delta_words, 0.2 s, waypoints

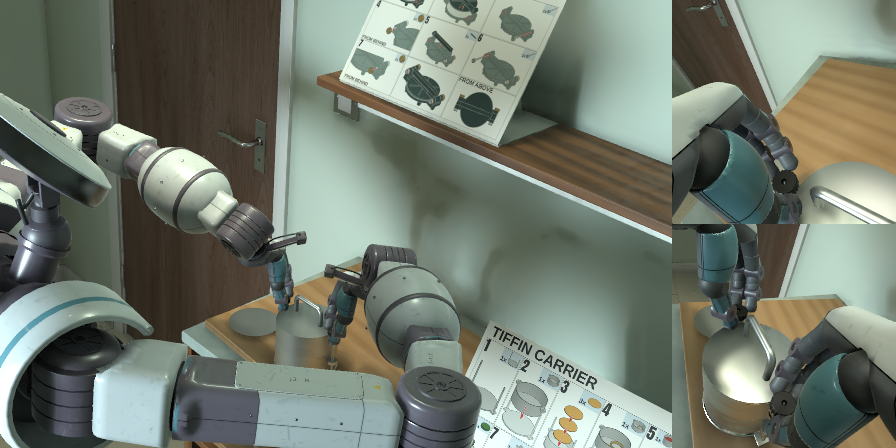R 71 1083 1611, -25 97 -2, -2 1 100, 22, tips 21 38 153, 34 80 155, 9 80 154. L -39 1082 1720, 27 96 0, 6 -1 -100, 23, tips 21 -36 153, 34 -79 154, 9 -79 154. Base. Camera 2075, 3 47 88, 100 -7 0

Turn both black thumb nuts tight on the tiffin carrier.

R left 2 near 1 cw 6 close 4t501503499i500499500m500499500 L left 2 down 1 cw 10 tipleft 1 close 2t501498500i500501500m500501500 B500500500
